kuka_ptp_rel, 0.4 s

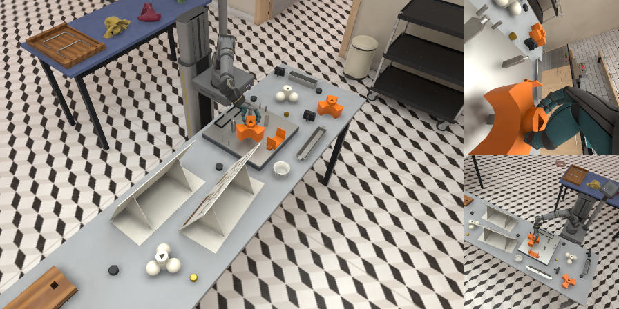R joints 40 32 -12 71 52 66 -121, 505 -319 168, 32 -29 -90, 69 73 1, 39, tips 12 14 104, 19 65 105, 5 65 105. Torso joints 469. Base. Camera 1196 -1345 1334, -41 52 -75, 78 62 1

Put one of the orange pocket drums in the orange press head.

PTP_REL {A1 0.72, A2 1.65, A3 1.35, A4 4.53, A5 2.04, A6 -4.32, A7 -5.10}
GRIP(24.1)
